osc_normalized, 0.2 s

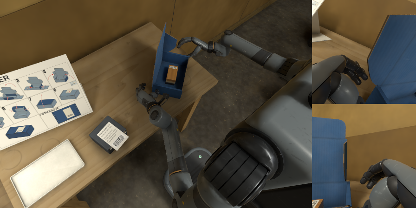R 612 -224 875, 30 78 -55, 82 8 56, 51, tips 16 14 124, 27 81 125, 6 81 125, -16 81 121. L 539 62 852, 45 -72 -52, -85 -53 0, 52, tips 16 -12 123, 27 -80 125, 6 -81 124, -16 -81 121. Base. Camera 130 406 1694, 34 -33 -88, -62 -78 5

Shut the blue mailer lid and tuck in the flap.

[-0.125, -0.004, -0.001, -0.004, 0.001, -0.068, -0.10, 0.001, -0.007, -0.001, 0.000, 0.000, 0.000, 0.000, 0.000, 0.000, 0.000, 0.000, 0.000, 0.080, 0.031, 0.000, 0.000, -0.001, -0.094, -0.08, 0.001, -0.003, 0.006, 0.000, 0.000, 0.000, 0.000, 0.000, 0.000, 0.000, 0.000, 0.000, 0.000, 0.000, 0.000]
